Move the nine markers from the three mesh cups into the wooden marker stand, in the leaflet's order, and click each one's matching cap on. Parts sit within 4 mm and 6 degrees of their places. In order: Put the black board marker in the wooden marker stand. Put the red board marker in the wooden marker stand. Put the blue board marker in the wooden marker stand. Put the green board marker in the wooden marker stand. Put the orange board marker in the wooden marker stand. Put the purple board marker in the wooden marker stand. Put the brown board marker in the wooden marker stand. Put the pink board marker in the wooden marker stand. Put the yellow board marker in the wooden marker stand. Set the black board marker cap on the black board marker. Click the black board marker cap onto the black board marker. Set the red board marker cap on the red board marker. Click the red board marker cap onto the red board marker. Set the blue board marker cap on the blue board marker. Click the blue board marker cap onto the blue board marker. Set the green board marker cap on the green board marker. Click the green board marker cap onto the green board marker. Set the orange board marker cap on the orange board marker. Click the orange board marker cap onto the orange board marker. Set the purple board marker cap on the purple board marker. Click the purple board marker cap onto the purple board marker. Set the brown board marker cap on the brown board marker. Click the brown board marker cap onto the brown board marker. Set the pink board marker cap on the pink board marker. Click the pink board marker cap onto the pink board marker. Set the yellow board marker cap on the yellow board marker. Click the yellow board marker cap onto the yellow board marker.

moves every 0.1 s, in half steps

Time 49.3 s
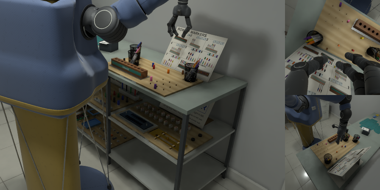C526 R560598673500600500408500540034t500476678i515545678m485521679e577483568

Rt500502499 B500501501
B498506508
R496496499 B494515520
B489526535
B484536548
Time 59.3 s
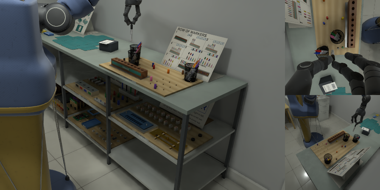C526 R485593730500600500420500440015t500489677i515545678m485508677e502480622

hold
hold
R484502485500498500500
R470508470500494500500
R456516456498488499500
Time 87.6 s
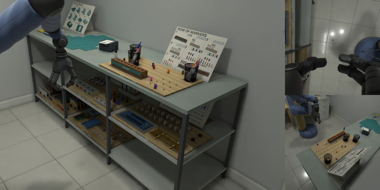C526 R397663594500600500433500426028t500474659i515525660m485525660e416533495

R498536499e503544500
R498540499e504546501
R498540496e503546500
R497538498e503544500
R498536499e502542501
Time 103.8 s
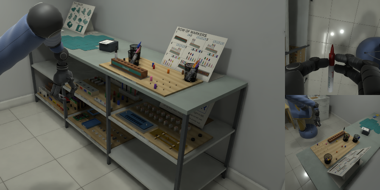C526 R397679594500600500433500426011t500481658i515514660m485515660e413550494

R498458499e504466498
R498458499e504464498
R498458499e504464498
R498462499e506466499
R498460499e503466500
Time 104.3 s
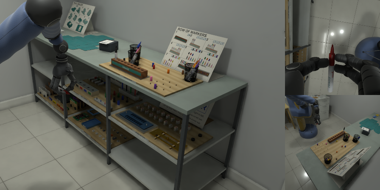C526 R397669594500600500433500426011t500481658i515514660m485515660e414540494

R498462499e503466500
R498460499e504466498
R498458499e504466498
R498460499e504466498
R497460498e504466498
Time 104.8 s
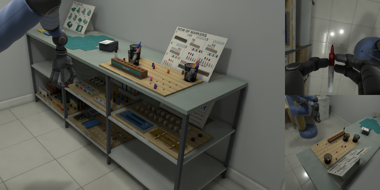C526 R397659594500600500433500426011t500481658i515514660m485515660e413530494

R497458498e504464498
R498456499e504464498
R498458499e503464500
R498462499e503466500
R498462499e504466498
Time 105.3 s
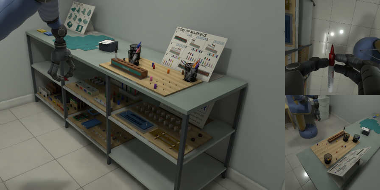C526 R397649594500600500433500426011t500481658i515514660m485515660e413520494

R498460499e504466498
R498458499e504466498
R497462498e504468498
R497462498e504468498
R498462499e504466498
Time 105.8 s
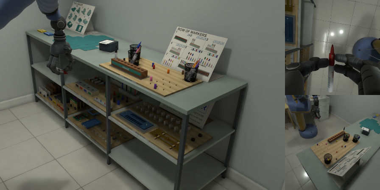C526 R397640594500600500433500426011t500481658i515514660m485515660e414510494

R498458499e504464498
R498456499e504464498
R498456499e504464498
R498460499e503464500
R497462498e503466500
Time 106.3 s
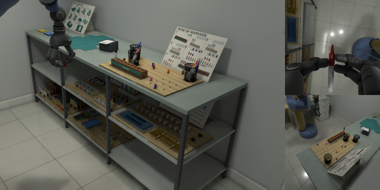C526 R397629594500600500433500426011t500481658i515514660m485515660e414500494

R497462498e504468498
R498460499e504468498
R498460499e504466498
R498460499e504466498
R497462498e504466498
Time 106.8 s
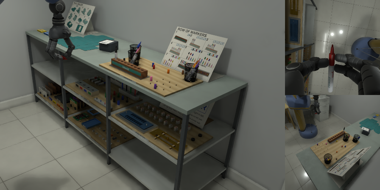C526 R397620594500600500433500426011t500481658i515514660m485515660e414490494

R497462498e504466498
R498464499e506468499
R498470499e509472502
R498478499e509480502
R497486498e506488499
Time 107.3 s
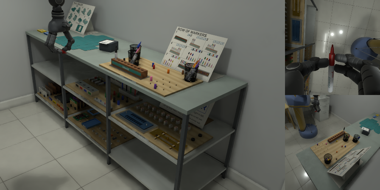C526 R397611594500600500433500426011t500481658i515514660m485515660e414482494

R497492498e504496498
hold
hold
hold
hold
B502497500
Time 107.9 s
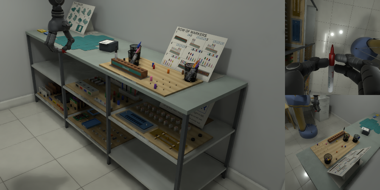C526 R397611594500600500433500426011t500481658i515514660m485515660e414481494

B504492500
B506487500
B508483500
R500498500 B510478500
B512474500
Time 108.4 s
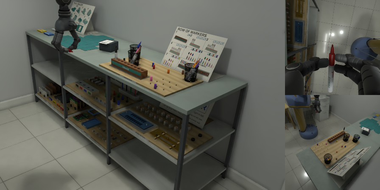C526 R405611599500600500433500426011t500481658i515514660m485515660e422481499

B514470500
B516467500
B518464501
B519461501
B520458500
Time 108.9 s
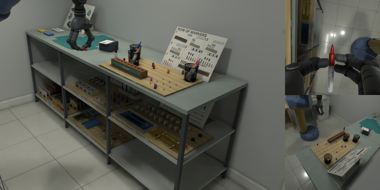C526 R423611611500600500433500426011t500481658i515514660m485515660e439481510

B521456500
B522454500
B522453500
B523452500
B523451501
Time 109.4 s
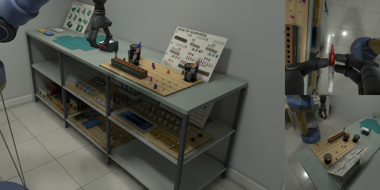C526 R447611625500600500433500426011t500481658i515514660m485515660e462481524

B523452501
B523453500
B522453500
B521455500
B521457500
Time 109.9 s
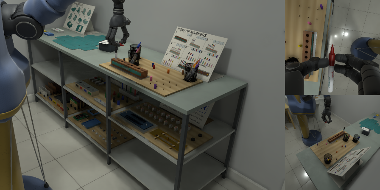C526 R470611639500600500433500426011t500481658i515514660m485515660e485481538

B520459500
B518462501
B516465501
B515469500
B513472500
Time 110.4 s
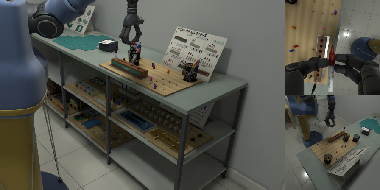C526 R488611650500600500433500425011t500481658i515514660m485515660e504481550

B511476500
B510481500
B508485500
B505489500
B502494500
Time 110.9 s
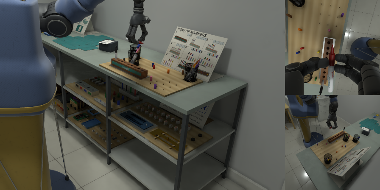C526 R496611655500600499433499425011t500481658i515514660m485515660e513481555

R498496496503500500500
hold
hold
hold
hold
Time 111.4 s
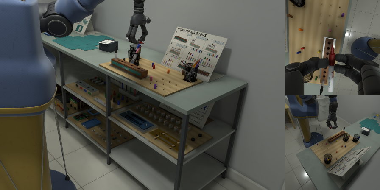C526 R496611655500600501433500425011t500481658i515514660m485515660e514481555

Rt500502499i500496498m500498500
hold
hold
R497486498504508501500t500503499m500497499
R498476499506516502500t500506497i500494496m500495497
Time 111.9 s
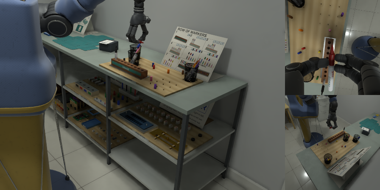C526 R496609655499600502430501428011t500480658i515514660m485514660e513481553

R496468499509524505500t500508496i500493496m500493496
R494466505512530507500
R491466508512532507500t500508497i500493497m500493497
R490468510511534509500
R487472513513534510500
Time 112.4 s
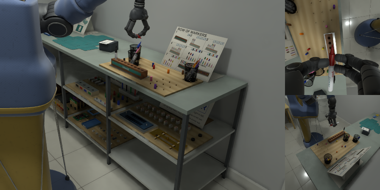C526 R494601658495599513413502451010t500481658i515513660m485514660e513484542

R486478515514534511500i500492496
R485482516513534513500
R485484516511534511500
R487486517510534513500
R485488519512534514500
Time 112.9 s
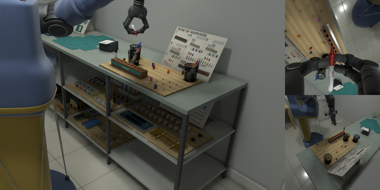C526 R491597663490596526402495481010t500481658i515513660m485514660e516492534

R484490518512532514500
R485494516511532516500
R485494516511532519500
R487494517511532519500
R485494516509532517500
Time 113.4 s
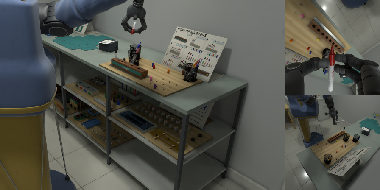C526 R487596668485591538403480509010t500481658i515513660m485514660e519501528

R485496516509532517500
R485498516510530520500
R485498516508530522500
R488498516508530522500
R488498516508530522500
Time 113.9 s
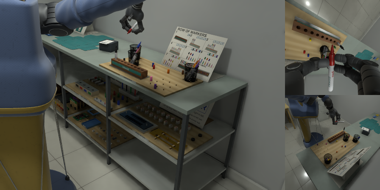C526 R484596672481585548413462532010t500481658i515513660m485514660e522510523

R485498516510528523500
R486500515509528525500
R486500515506528525500
R486500515506528525500
R485500516508526526500t500508496i500493497m500493496
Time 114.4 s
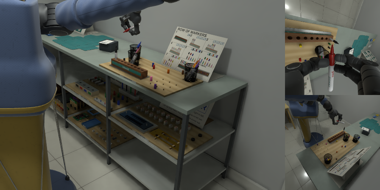C526 R481596677476577559435442549010t500481658i515513660m485514660e524519519

R488500516508526526500
R488500516506526528500
R486502515506524528500
R485502516506524528500
R486504515505524529500
